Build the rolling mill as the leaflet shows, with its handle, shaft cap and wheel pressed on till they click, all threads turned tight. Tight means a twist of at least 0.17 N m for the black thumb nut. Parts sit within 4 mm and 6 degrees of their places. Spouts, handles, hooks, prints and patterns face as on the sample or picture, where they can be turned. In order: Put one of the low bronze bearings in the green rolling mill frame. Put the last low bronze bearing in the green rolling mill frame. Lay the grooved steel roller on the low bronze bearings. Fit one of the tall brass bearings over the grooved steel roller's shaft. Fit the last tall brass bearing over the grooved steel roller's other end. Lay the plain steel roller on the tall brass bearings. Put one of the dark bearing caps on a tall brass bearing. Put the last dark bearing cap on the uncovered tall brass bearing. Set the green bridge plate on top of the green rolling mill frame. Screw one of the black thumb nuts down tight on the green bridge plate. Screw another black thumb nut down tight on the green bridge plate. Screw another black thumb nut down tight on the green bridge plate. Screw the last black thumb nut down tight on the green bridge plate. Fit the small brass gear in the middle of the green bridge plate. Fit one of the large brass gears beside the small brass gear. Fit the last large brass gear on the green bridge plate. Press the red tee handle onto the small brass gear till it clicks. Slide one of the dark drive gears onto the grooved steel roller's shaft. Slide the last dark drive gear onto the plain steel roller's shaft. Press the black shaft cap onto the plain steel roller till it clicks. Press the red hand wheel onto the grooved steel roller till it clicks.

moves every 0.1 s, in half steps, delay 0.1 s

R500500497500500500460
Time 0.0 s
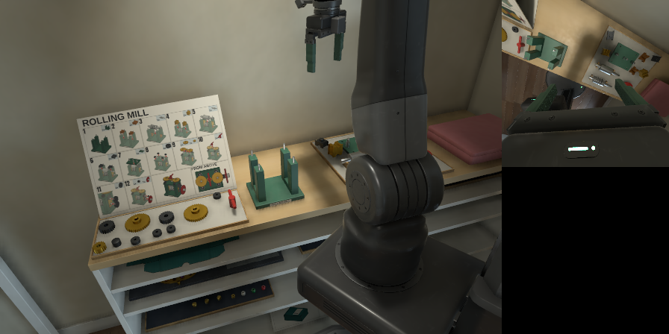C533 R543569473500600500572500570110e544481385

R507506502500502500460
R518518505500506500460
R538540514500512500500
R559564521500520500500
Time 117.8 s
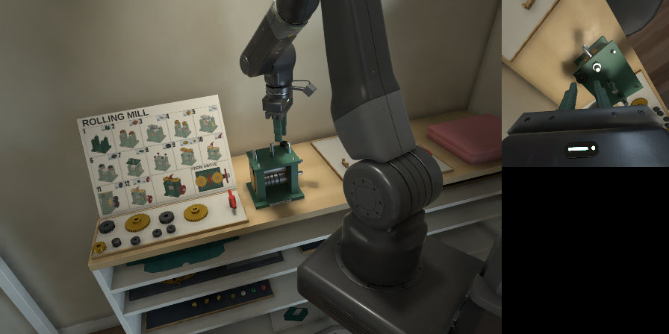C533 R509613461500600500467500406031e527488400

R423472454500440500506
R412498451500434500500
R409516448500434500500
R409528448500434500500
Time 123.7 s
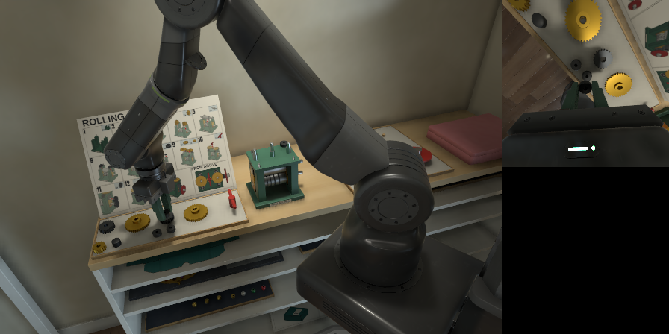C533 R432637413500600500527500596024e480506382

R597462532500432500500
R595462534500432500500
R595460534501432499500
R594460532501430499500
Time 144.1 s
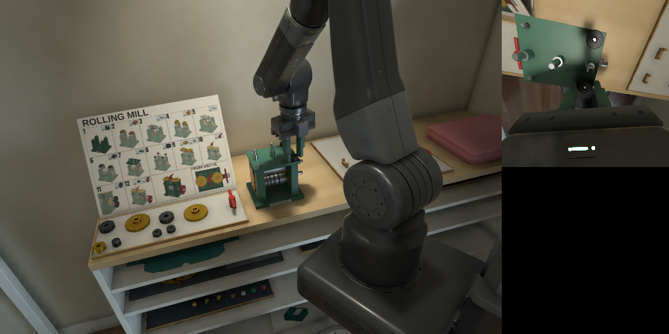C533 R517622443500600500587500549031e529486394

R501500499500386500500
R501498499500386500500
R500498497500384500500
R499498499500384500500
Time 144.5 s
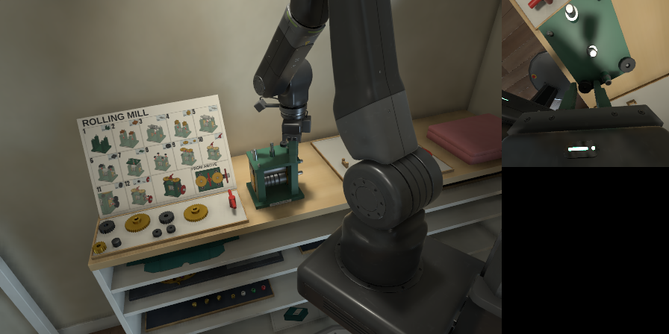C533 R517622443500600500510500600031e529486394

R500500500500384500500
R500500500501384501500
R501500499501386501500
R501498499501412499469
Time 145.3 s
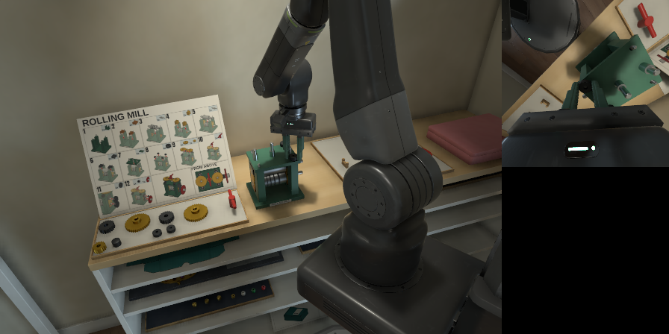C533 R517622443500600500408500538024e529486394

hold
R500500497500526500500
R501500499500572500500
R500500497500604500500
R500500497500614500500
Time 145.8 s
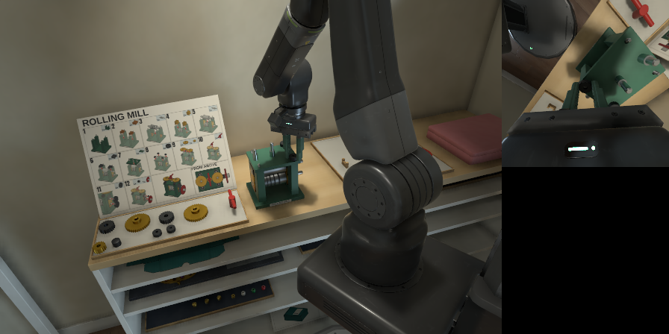C533 R517622443500600500420500560024e529486394

R499500499500614500500
R500500500500614500500
R500500500500616500500
R500500500500616500500
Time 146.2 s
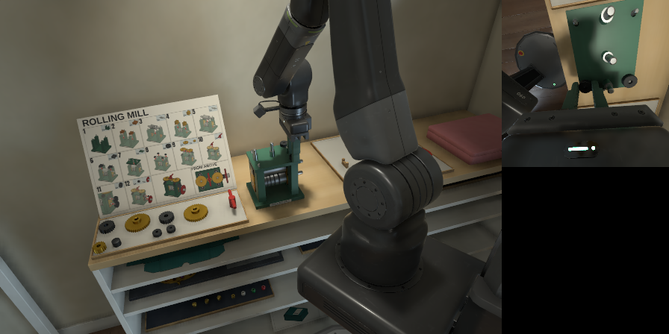C533 R517622443500600500491500600024e529486394

R500500500500616500500
R500500500501616501500
R500500500501614501500
R500500500500614500500
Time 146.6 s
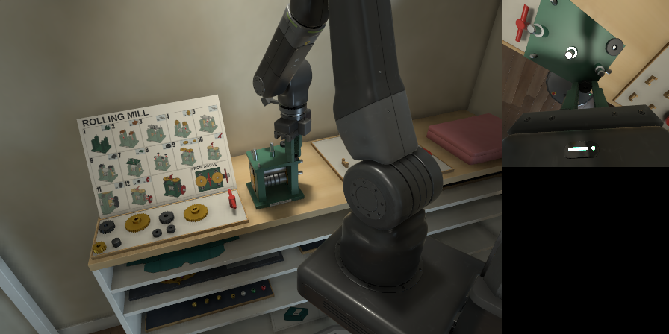C533 R517622443500600500570500571024e529486394

R501500501500616500500
R501498501500616500500
R501498501500616500500
R501498501500616500500
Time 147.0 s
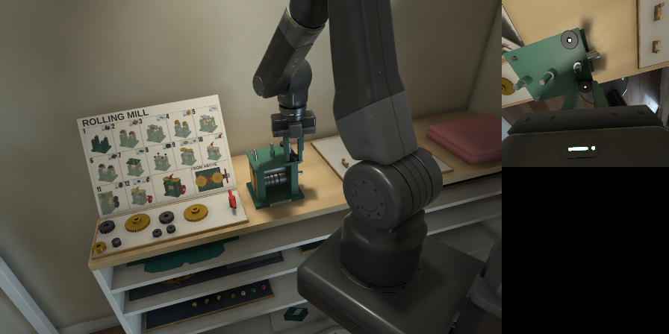C533 R517622443500600500600500494024e529486394

R501498501500614500500
R501498501500614500500
R501498501500616500500
R503498500500616500500
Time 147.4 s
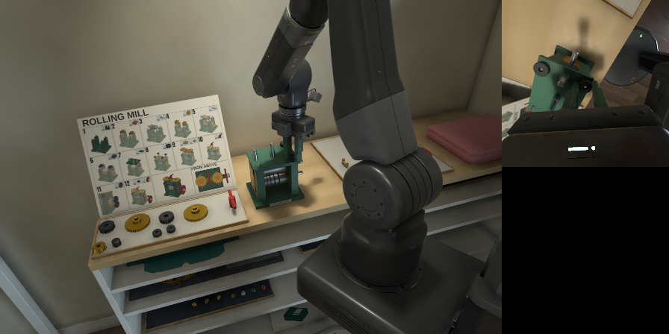C533 R517622443500600500569500428024e529486394

R503498500500616500500
R503498500500616500500
R503498500500590500500
R500498500500546500500
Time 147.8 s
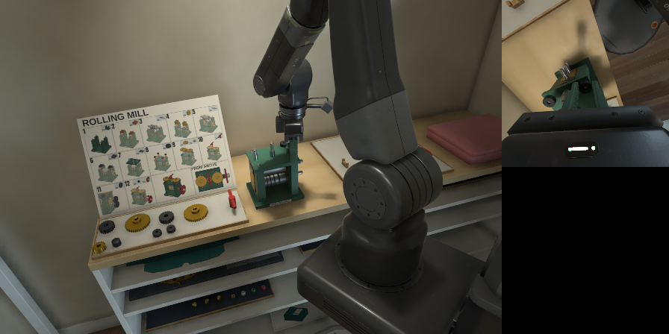C533 R517622443500600500481500402024e529486394

hold
hold
R500498500501502499510
R500498500500502500508
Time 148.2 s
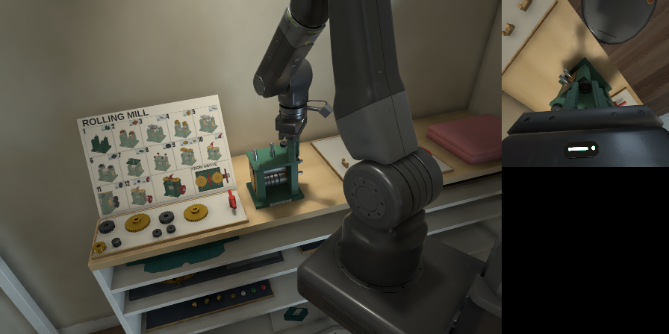C533 R517622443500600500462500407023e529486394

hold
hold
R500496500
R501484499
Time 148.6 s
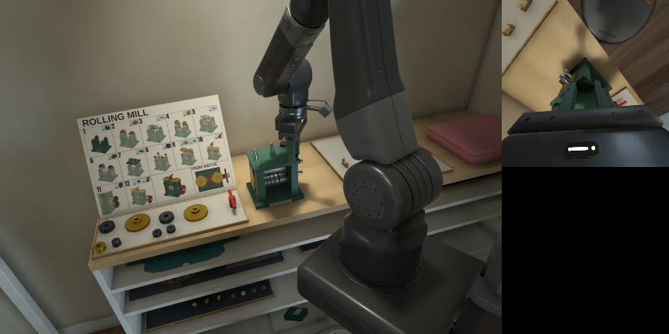C533 R517622443500600500461499408031e529486394

R500466497
R492446494501490499500
R479438492501478499500
R461452485500462500500
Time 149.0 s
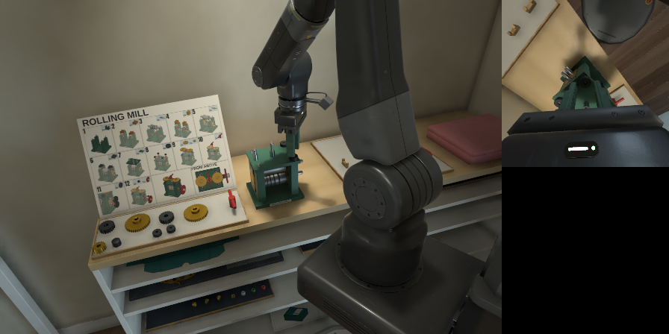C533 R516615443500600500464500407031e532483388

R445472480499448501505
R437490477500438500500
R436500476500434500500
R436510476500432500500
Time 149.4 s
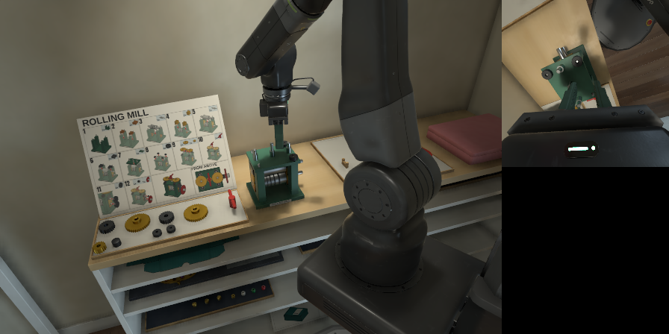C533 R506608439500600500499500400031e533482382

R434518477499434501500
R434524477499434501500
R436528476500434500500
R437530477501434501500
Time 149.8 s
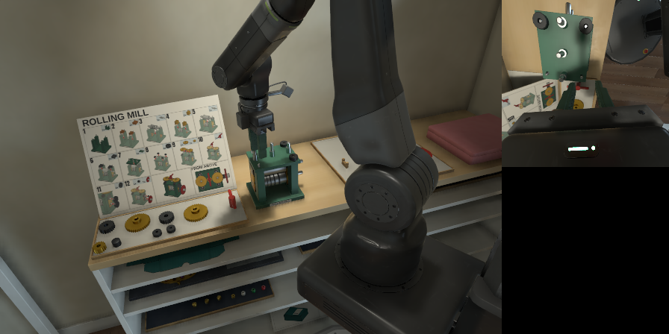C533 R492611434500600500547500412036e525484383

R437530477500434503500
R437532477499432501500
R437532477500432500500
R437532477500434500500
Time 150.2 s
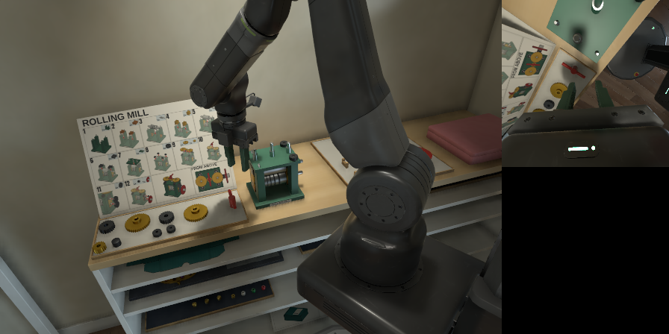C533 R478618429500600500584500446036e514487385

R438530476500434500500
R438530479499434501500
R438532479499434501500
R437532477500434500500
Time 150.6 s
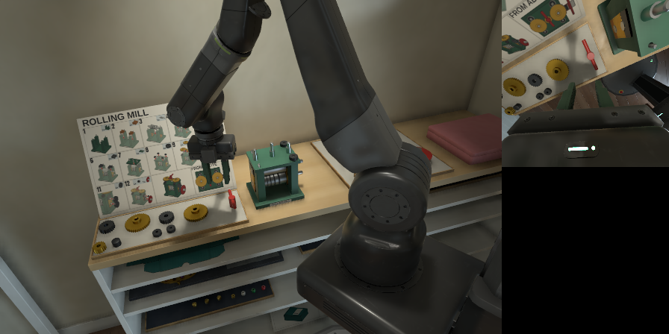C533 R464625425500600500600500493036e503492386

R437532477501432501500
R440532477500432503500
R440530477499434501500
R437530477500434500500
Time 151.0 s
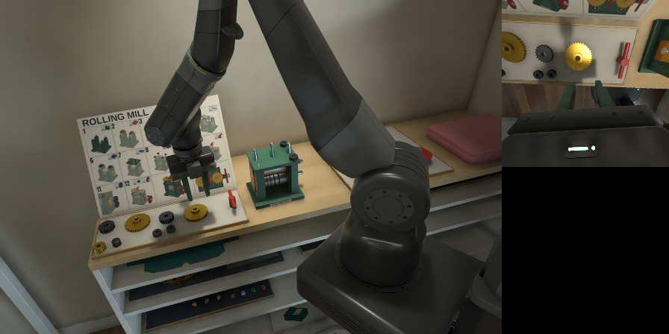C533 R450633420500600500591500542036e491499385

R437530477500434500500
R441530479500436500500
R445528480500440503500
R461520485500454503500
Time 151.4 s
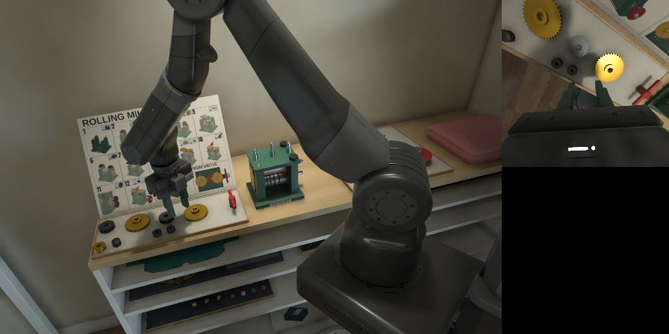C533 R436639415501600500560499580036e481506384

R475512491500472500500
R490504496500486500500
hold
R503498500
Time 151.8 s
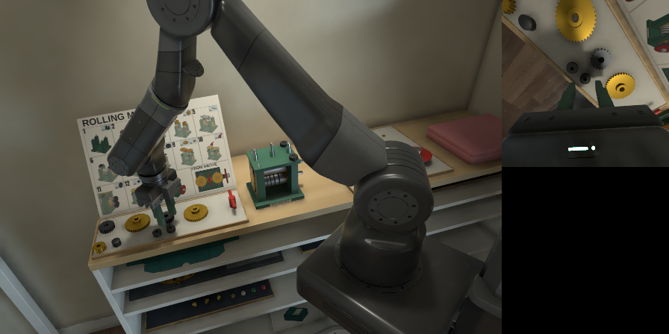C533 R430643413500600500539500592036e476510382

hold
hold
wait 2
R506498500
hold
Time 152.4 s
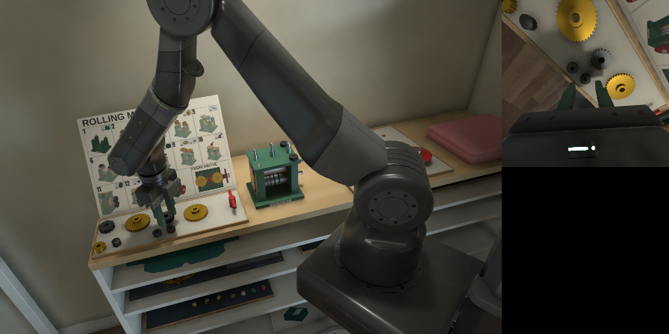C533 R430643413500600500539500592036e476510382

hold
hold
R503510500
R501522499
R501536499
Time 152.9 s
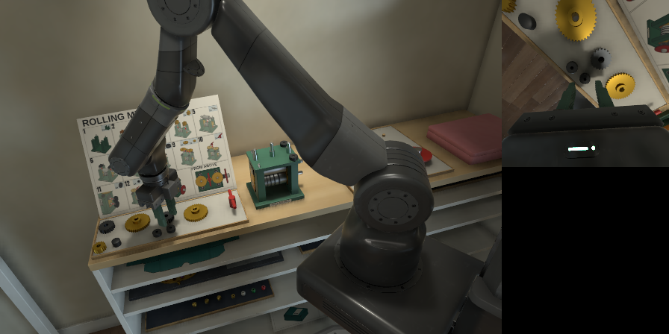C533 R430644413500600500539500592036e476510383

R500540500
R503534500
R503518500
R503506500
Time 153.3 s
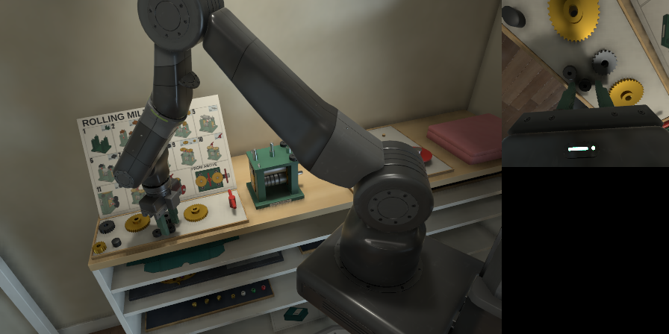C533 R430652413500600500539500592036e471515384

hold
R501498499500500500464
hold
R503500500
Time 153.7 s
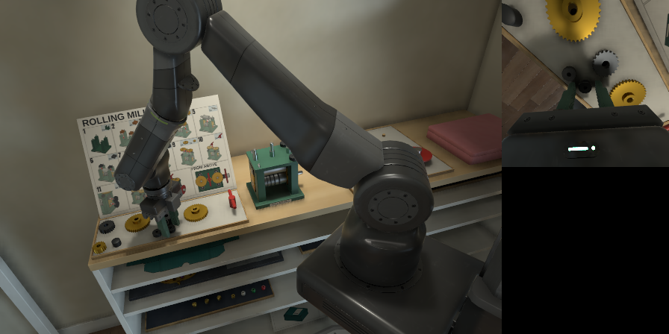C533 R430653413500600500539500592036e471516384

hold
hold
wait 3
R503488500
R506476503500496500500
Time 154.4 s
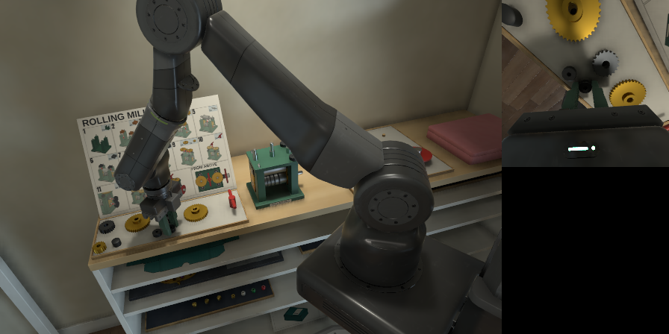C533 R430653413500600500539500592024e471516384

R518462510500482500500
R529454519500468500500
R540450531499452501500
R553454538500440500500
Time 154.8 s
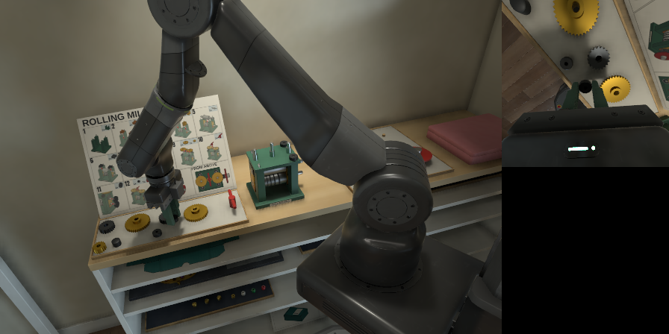C533 R434644416500600500522500597024e476511384

R557458542500436500500
R558460541500434500500
R557458540500434500500
R557458540503434500500
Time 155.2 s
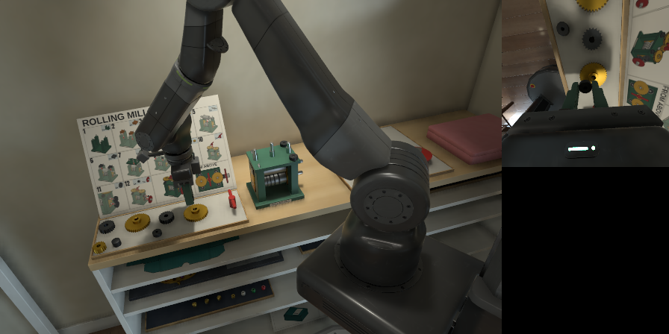C533 R446636425500600499475501597024e486503388

R556458541503434500500
R556458541501434499500
R557458542500434500500
R558458541500434500500
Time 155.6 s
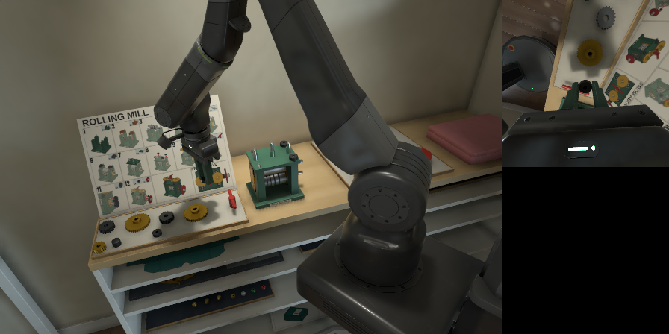C533 R457627434500600500432500573024e497497391

R557458540500432500500
R557458540501432499500
R557458540501434499500
R556460541500434500500
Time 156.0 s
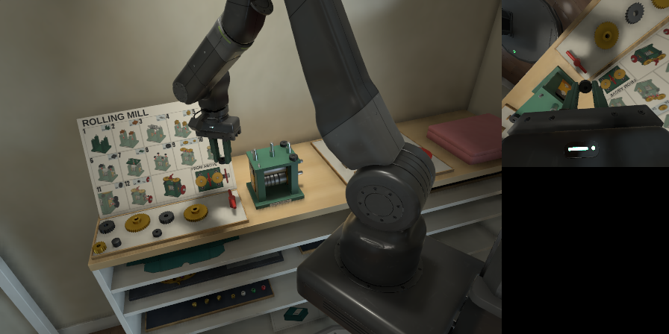C533 R470618443500600500405500532024e507492393

R556466541500434500500
R556476541501434499500
R554498537503436500500
R549516534501440501500
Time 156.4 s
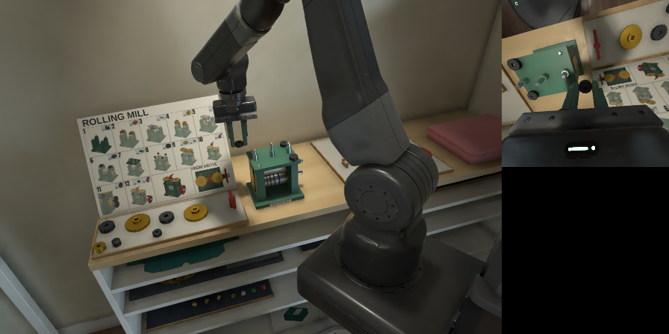C533 R481612452500600500401500483024e516489394

R536522526500454500500
R524518516500470500500
R511510506501486499500
hold
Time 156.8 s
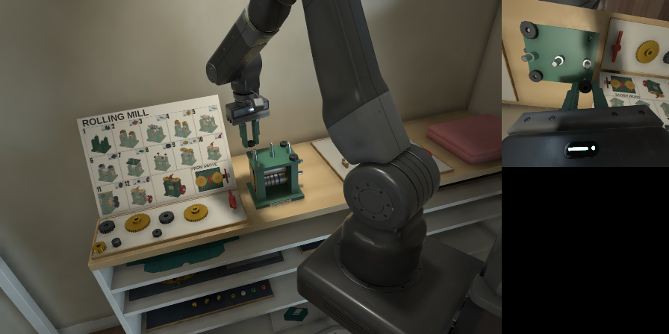C533 R488616457499600500411499455024e517491399

hold
R501498499
hold
R501502499
R500508497499500501500
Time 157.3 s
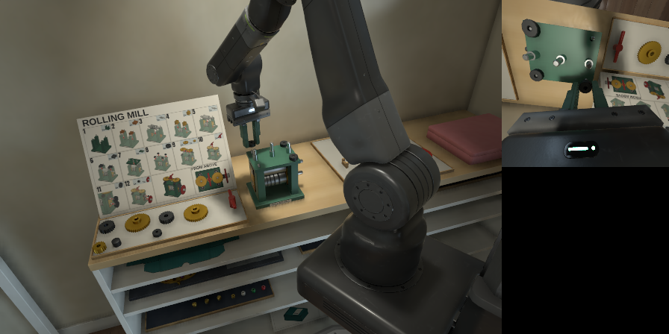C533 R488616457500600500411500455024e517491399

R500514497
R501518499
R501518499
R501514499
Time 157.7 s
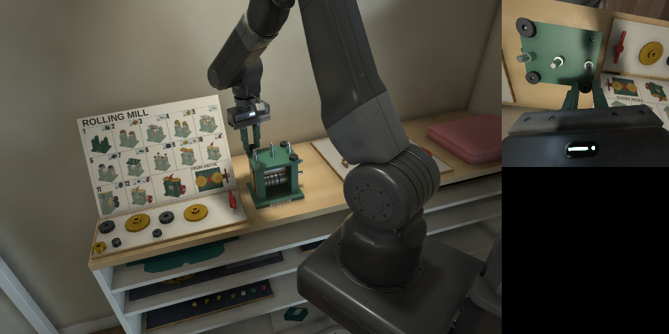C533 R488620457499600499411499455024e515492401

R501512499500524500500
R501510499500568500500
R503502500500600500500
R503502500500612500500
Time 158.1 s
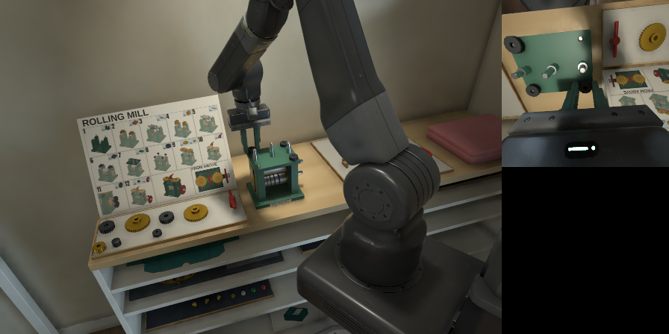C533 R488621456499600500401499486024e515493402

R503502500499614499500
R503502500499614499500
R503502500500614500500
R503502500501614499500
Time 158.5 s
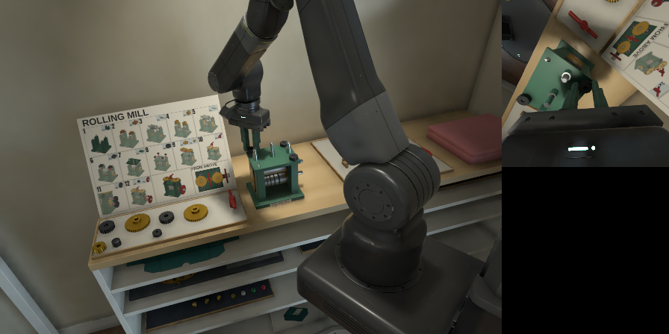C533 R488621456499600500423499564024e515493402

R503502500499614499500
R503500500499612499500
R503500500499612499500
R503500500500614500500
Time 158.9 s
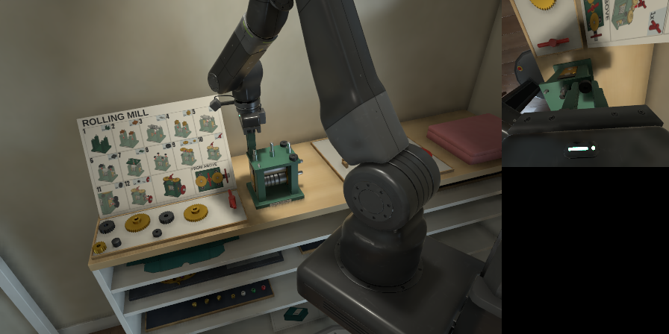C533 R488621456500600500495500600024e515493402

R503500500500614500500
R501500499499614499500
R501500499500614500500
R501500499500614500500
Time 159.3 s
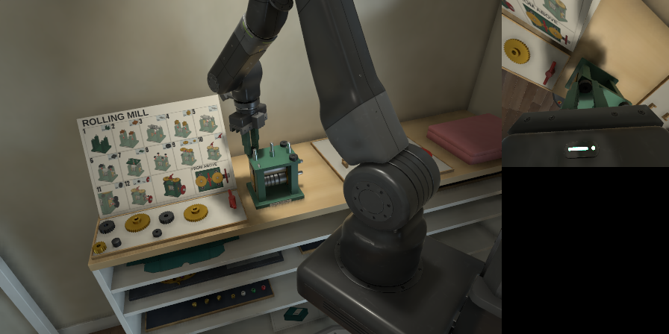C533 R488621456500600500571500571024e514493402

R503500500500614500500
R503500500500614500500
R503500500500614500500
R503500500500612500500
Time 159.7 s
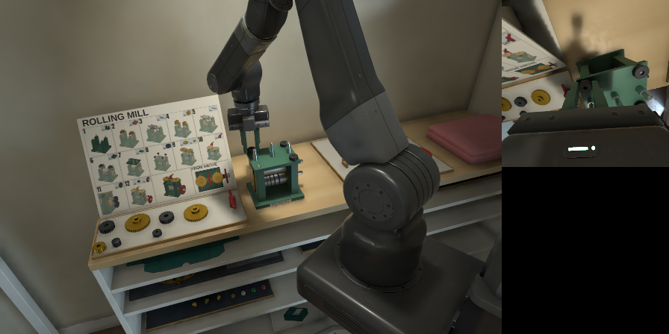C533 R488621456500600500600500495024e514493402

R503500500499612501500
R503500500499614501500
R503500500500614500500
R503500500500614500500
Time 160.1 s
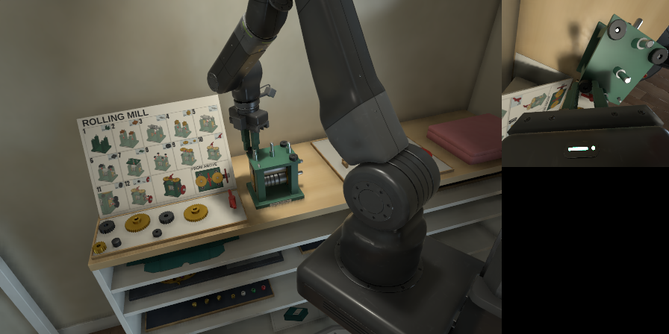C533 R488621456500600499571500430024e514493402

R503500500500614500500
R503500500500614500500
R503500500500588500500
R503500500499544499500
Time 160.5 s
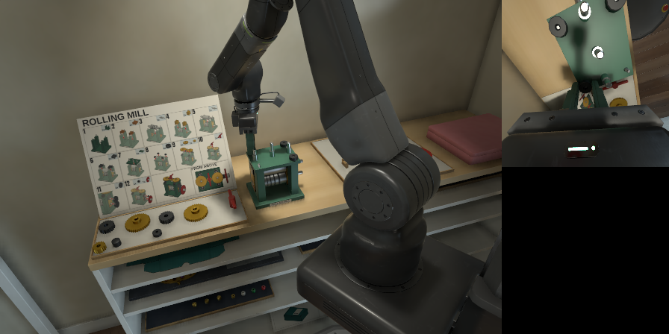C533 R488621456499600500495500400024e514493402

hold
hold
R503500500500500500510
R503500500500500500507
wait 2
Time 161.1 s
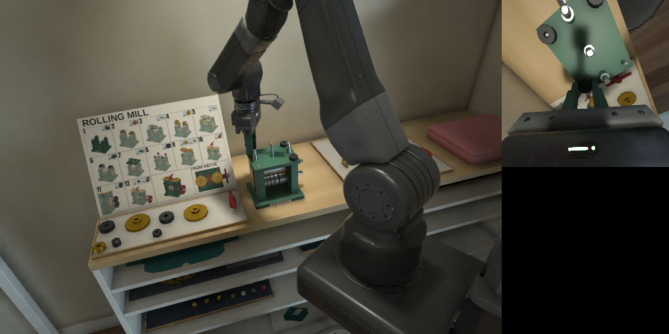C533 R488621456499600500476500403024e514493402

hold
hold
R500498497500492500500
R501500499500452500500
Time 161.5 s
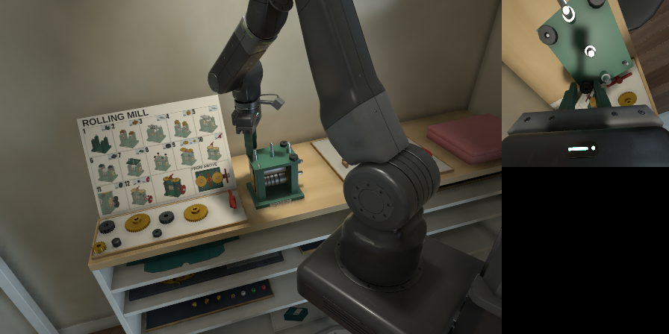C533 R488622457500600499476499403031e514493402

R501500499500410500500
R501500499501390501500
R503500497501386501500
R503498497500384500500
